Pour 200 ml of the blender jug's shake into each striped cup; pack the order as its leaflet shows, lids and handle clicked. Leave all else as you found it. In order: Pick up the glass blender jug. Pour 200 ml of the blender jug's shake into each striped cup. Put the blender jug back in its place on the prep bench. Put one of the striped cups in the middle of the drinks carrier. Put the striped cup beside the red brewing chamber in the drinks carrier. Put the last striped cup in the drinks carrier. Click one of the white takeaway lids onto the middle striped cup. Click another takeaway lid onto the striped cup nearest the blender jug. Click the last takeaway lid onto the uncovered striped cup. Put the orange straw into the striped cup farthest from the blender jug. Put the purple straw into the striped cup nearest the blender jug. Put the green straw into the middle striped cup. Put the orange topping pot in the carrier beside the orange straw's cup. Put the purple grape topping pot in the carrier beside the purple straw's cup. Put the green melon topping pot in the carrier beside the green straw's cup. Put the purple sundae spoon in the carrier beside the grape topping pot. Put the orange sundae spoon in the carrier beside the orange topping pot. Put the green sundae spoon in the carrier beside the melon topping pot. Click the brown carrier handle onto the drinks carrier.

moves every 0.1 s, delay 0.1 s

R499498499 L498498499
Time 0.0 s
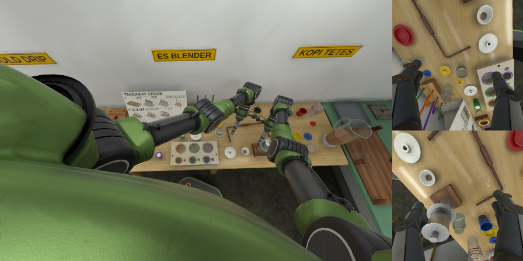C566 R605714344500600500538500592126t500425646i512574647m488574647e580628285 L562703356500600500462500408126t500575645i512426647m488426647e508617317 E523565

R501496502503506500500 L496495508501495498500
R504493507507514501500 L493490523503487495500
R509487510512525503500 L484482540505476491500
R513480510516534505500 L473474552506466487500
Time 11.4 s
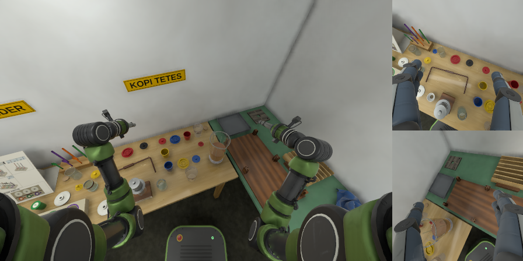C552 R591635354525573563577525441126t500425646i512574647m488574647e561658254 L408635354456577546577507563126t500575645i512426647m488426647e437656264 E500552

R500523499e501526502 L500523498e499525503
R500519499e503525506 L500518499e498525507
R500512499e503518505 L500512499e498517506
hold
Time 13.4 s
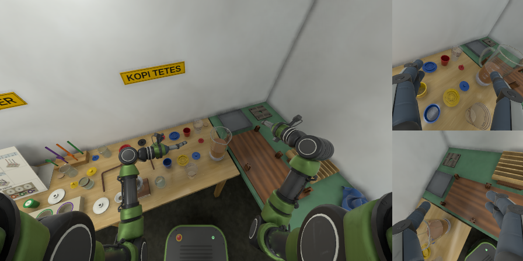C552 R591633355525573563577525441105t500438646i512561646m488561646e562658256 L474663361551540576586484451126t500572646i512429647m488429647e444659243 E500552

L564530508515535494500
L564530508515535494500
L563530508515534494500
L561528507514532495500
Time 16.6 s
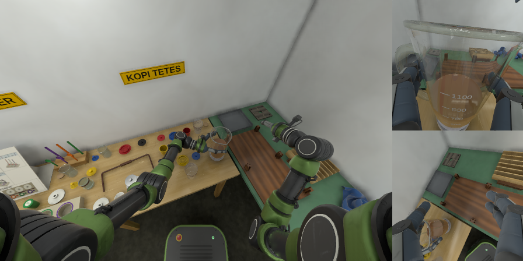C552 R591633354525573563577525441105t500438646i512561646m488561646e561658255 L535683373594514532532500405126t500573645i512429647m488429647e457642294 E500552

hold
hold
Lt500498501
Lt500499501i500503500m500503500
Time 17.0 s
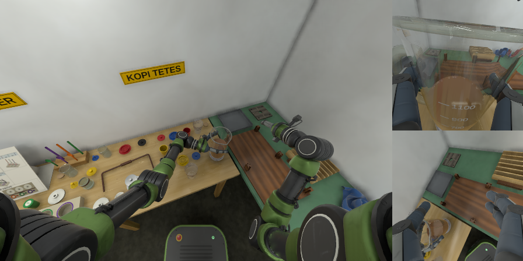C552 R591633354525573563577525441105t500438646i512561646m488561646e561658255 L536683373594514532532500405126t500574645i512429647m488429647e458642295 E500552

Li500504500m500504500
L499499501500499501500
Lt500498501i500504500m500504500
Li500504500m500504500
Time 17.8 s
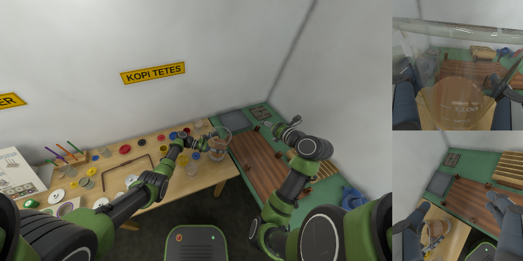C552 R591633355525573563577525441105t500438646i512561646m488561646e561658255 L536683373594515532533500405122t500576644i512437647m488437647e458643294 E500552

Li500505500m500505500
Li500506500m500506500
Lt500496502i500502501m500501501
L499497500t500480507i500512502m500512502
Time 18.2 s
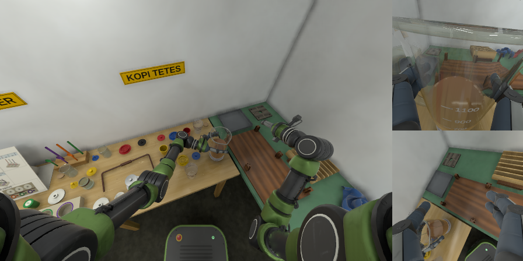C552 R591633355525573563577525441105t500438646i512561646m488561646e561658255 L536683373593515532533500406119t500577644i512441646m488441646e458643294 E500552

L499486499501499500500t500462508i500525501m500524501
L499474495501498501500t500451506i500536499m500535499
L497468486502495502500t500456504i500538498m500537498
L495468473502491504500t500462503i500541498m500540498
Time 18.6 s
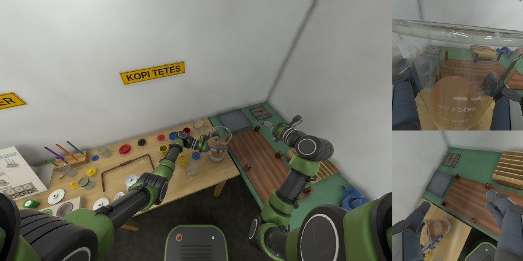C552 R591634354525574563577525441105t500438646i512561646m488561646e561658254 L536680372593516534534500406108t500565648i512439646m488439646e456646287 E500552

L491475458502487506500
L489480450502484507500
L488483445503482508500
L488488442503480509500
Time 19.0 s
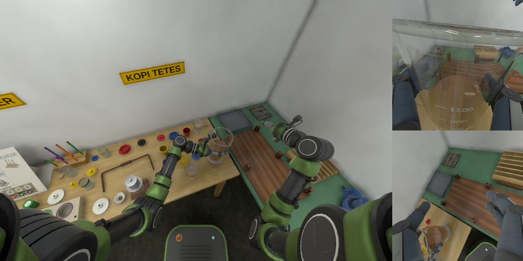C552 R591633354525573563577525441105t500438646i512561646m488561646e561658255 L533673359585522548548505413108t500565647i512439646m488440647e450657262 E500552

L488490440503480510500
R499499499 L489492440503480510500
L493499444501484512500
L497508448498487515500
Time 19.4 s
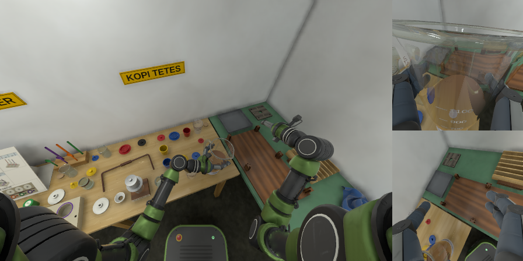C552 R591633354525573563577525441105t500438646i512561646m488561646e561658255 L529672340568530567567514427109t500565647i512439646m488440647e440658235 E500552

L500518455495491518500
L501524459494493520500
L497525462494492521500
L493522462495491522500t500464504m500540498
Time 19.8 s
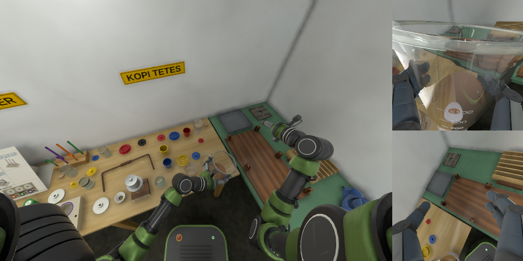C552 R591633355525573563577525441105t500438646i512561646m488561646e561658255 L529680325552546572571524434109t500566647i512439646m488440647e432657229 E500552

L487516464498488521500
L481514465499486521500
L475511469501483518500
L472507474503481516500t500464504i500537500
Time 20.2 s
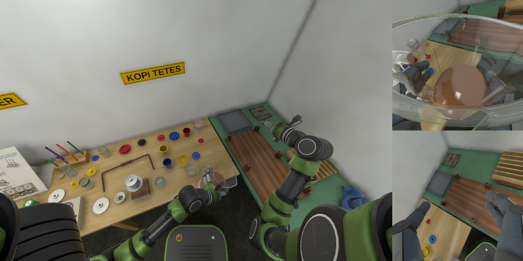C552 R591633355525573563577525441105t500438646i512561646m488561646e561658256 L526684314531554578573539444109t500567647i512440646m488441647e425656231 E500552

L468500479506479513500
L469491485509479509500i500539499m500537498
L471482490512480505500
L473477492513480503500
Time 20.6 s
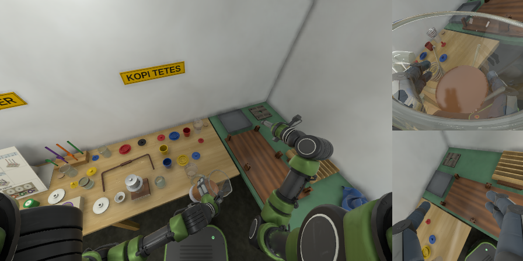C552 R591633355525573563577525441105t500438646i512561646m488561646e561658255 L515684307505550587579551466109t500568646i512441646m488442647e418655233 E500552

L472478494513480503500
L471480496512479503500
L468484499511479504500
L466488502510478505500
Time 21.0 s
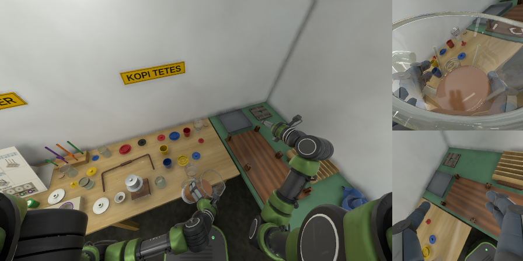C552 R591633355525573563577525441105t500438646i512561646m488561646e561658256 L505678306483537591584555493109t500569646i512442646m488443648e416654237 E500552

L464494505508478507500
L463499508506478509500
L463503510504478511500
L463506512503479512500
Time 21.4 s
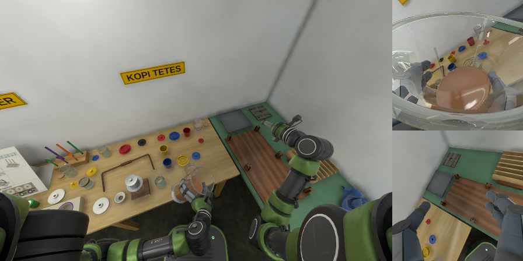C552 R591633355525573563577525441105t500438646i512561646m488561646e562658255 L493677308458527587579559519109t500569646i512442646m488443648e419655237 E500552

L463507513503479513500
L463509514502479513500
L466510514500481514500
L472511513499483513500
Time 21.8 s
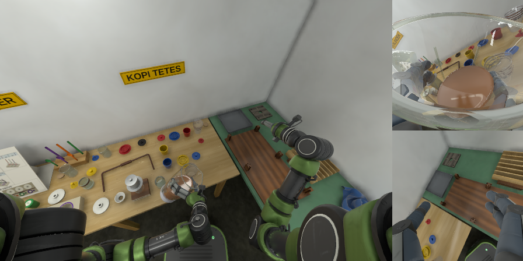C552 R591633355525573563577525441105t500438646i512561646m488561646e562658255 L480680313435518574563566540109t500569646i512442647m488443648e424656235 E500552

L480511510497487513500
L487510508495491512500
L493509506494495511500
L497507505494497509500
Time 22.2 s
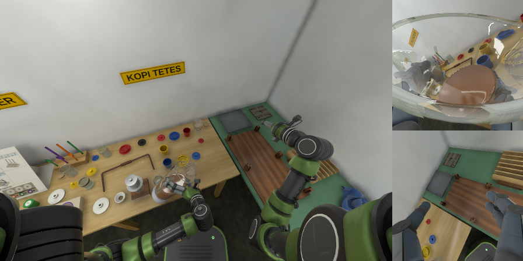C552 R591633355525573563577525441105t500438646i512561646m488561646e561658255 L472684316423511563548575546109t500569646i512442647m488443648e430658236 E500552

L499507503494498508500
L501506503493499508500
L501505502494499507500
L501503501495500506500
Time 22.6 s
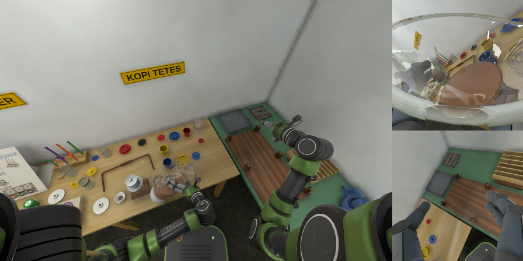C552 R591633355525573563577525441105t500438646i512561646m488561646e562658255 L472688318421508560541581543109t500569646i512442647m488443648e433658237 E500552

L501501500496500504500
hold
hold
hold
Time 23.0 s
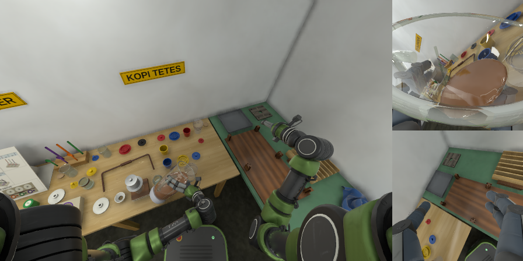C552 R591633355525573563577525441105t500438646i512561646m488561646e561658255 L472689318420508560539583540109t500570646i512442647m488444648e434658238 E500552

hold
hold
hold
hold
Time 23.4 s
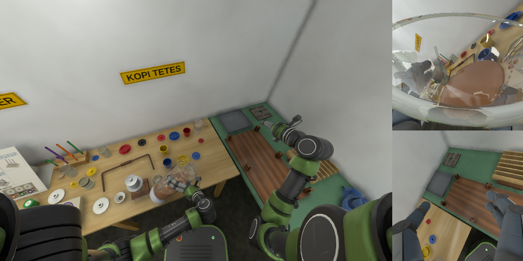C552 R591633355525573563577525441105t500438646i512561646m488561646e561658255 L472689318420508560539583540109t500570646i512442647m488444648e434658238 E500552

hold
hold
hold
Lm500534497
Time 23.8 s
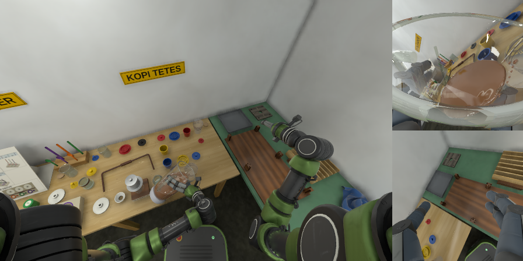C552 R591633355525573563577525441105t500438646i512561646m488561646e561658255 L472689318420508560539583540109t500570646i512442647m488444648e434658238 E500552

hold
hold
hold
hold
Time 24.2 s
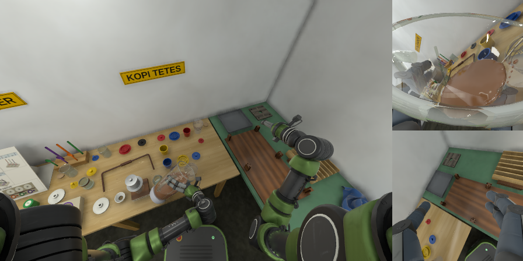C552 R591633355525573563577525441105t500438646i512561646m488561646e561658255 L472689318420508560539583540109t500570646i512443647m488444648e434658238 E500552

hold
hold
hold
hold
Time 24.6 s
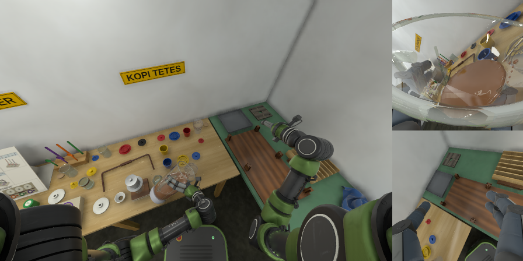C552 R591633355525573563577525441105t500438646i512561646m488561646e561658255 L472689318420508560539583540109t500570646i512443647m488444648e434658238 E500552

L500497499498500503500
L500496499497500504500
L501495499495500506500
L501493499494500507500
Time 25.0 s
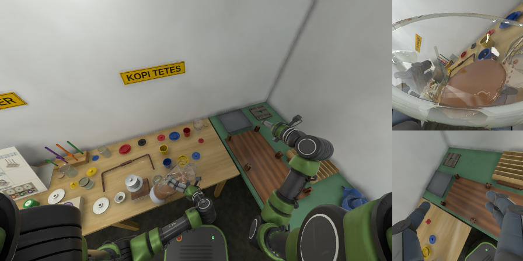C552 R591633355525573563577525441105t500438646i512561646m488561646e561658255 L472689319420508560538584539109t500570646i512443647m488444648e435658238 E500552

L501492500494500507500
L501491500494500507500
L501492500494500506500
L501494499495500506500
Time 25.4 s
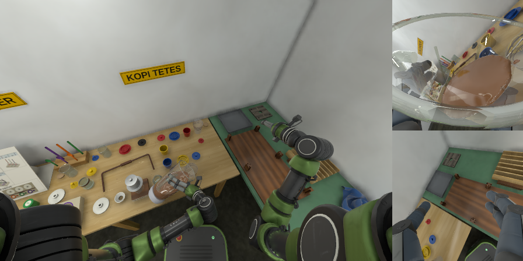C552 R591633355525573563577525441105t500438646i512561646m488561646e561658255 L473687319420507560533588534109t500570646i512443647m488444648e436658238 E500552

L501495499496500505500
L500496499496500505500
hold
L500497499497500504500
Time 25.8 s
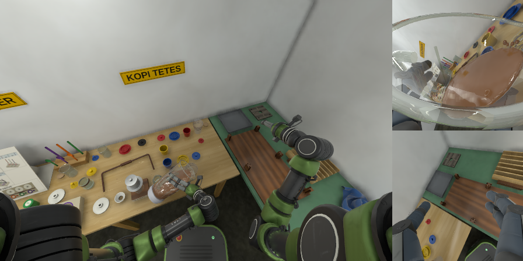C552 R591633355525573563577525441105t500438646i512561646m488561646e561658255 L473686319420506560530590531109t500570645i512443647m488444648e437659239 E500552

L500496499
hold
L500496499497499503500
hold
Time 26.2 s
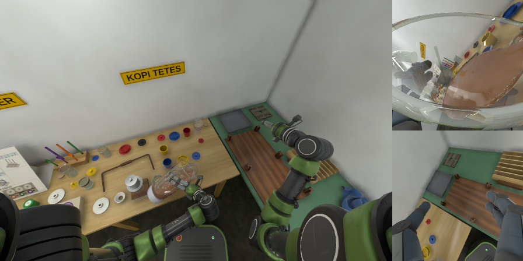C552 R591633355525573563577525441105t500438646i512561646m488561646e561658255 L473686319420506560529591530109t500570645i512443647m488444648e437659239 E500552

hold
L500497499498500503500
hold
L500497499498500503500
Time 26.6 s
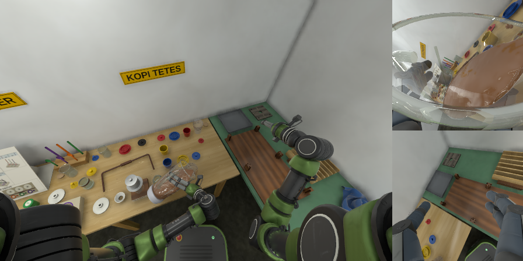C552 R591633355525573563577525441105t500438646i512561646m488561646e561658255 L473686319419506559528591529109t500570645i512443647m488444648e438659239 E500552

L500497498498500503500
hold
L500496499498500503500
hold
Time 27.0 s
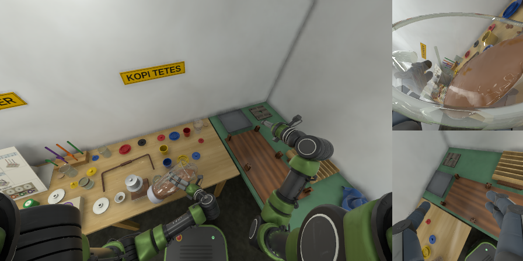C552 R591633355525573563577525441105t500438646i512561646m488561646e561658255 L473686319419505559527592529109t500570645i512443647m488444648e438659239 E500552

L500496499498500503500
hold
L500497499497500503500
L500497499
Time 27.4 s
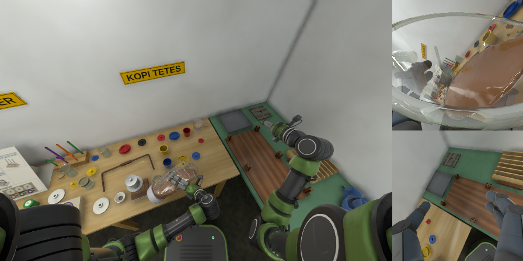C552 R591633355525573563577525441105t500438646i512561646m488561646e561658255 L473686319419505559527592528109t500570645i512443647m488444648e438659240 E500552

hold
hold
hold
hold
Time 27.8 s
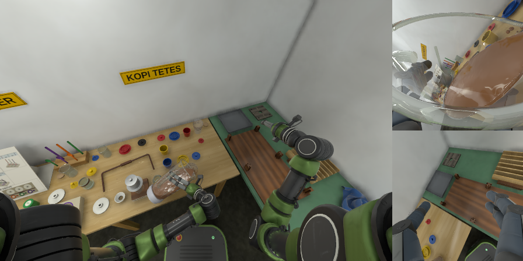C552 R591633355525573563577525441105t500438646i512561646m488561646e561658255 L473686319419506559526593527109t500570645i512443647m488444648e439659240 E500552

L500496499498500503500
L500496499497500504500
hold
L500496499497500504500
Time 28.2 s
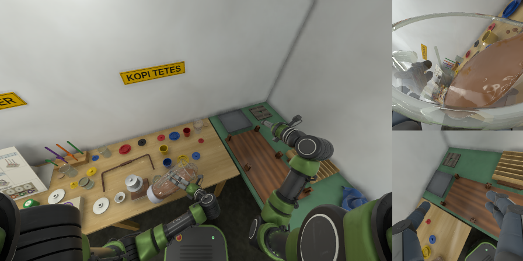C552 R591633355525573563577525441105t500438646i512561646m488561646e561658255 L473685319419505559525593526109t500570645i512443647m488444648e439659240 E500552

L500496499497500504500
hold
L500496499
hold
